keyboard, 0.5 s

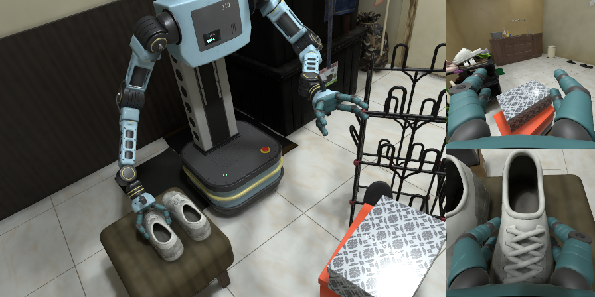R -395 903 736, 40 74 -54, -81 1 -59, 67, tips 18 -36 131, 19 47 131, -19 53 132, -19 -48 132. L 247 553 758, 24 2 -97, -96 13 -23, 105, tips 19 60 131, 19 -61 131, -19 -61 131, -19 60 131. Camera 1260, -11 62 78, 99 17 0

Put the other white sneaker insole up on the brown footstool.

R> f3 x15 index 0 0 1 middle 0 1 1 L> r1 w1
